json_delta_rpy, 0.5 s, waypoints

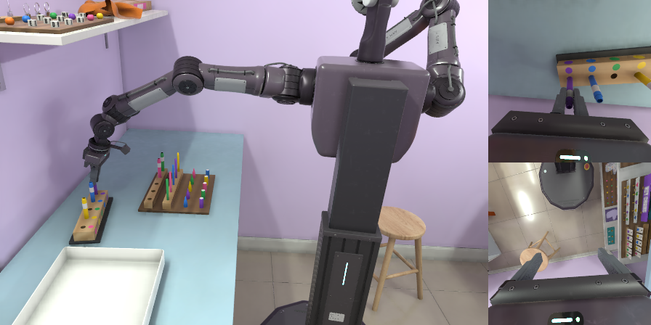R 375 -4 243, 0 0 -100, 0 100 0, 110. L 5 866 100, -3 24 -97, -99 -13 0, 13. Base. Camera -1087 207 730, 90 11 -42, 14 -99 5

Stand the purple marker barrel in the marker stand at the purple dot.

{"right": {"position": {"x": 0.1, "y": 0.3, "z": -0.1}, "rotation": {"roll": 0.0, "pitch": -0.1, "yaw": 0.0}}, "left": {"position": {"x": 0.1, "y": 0.2, "z": -9.1}, "rotation": {"roll": 0.2, "pitch": 0.0, "yaw": -0.1}, "grip": 0.22}, "base": {"forward": 0.1, "left": 0.0, "turn_left": 0.0}}
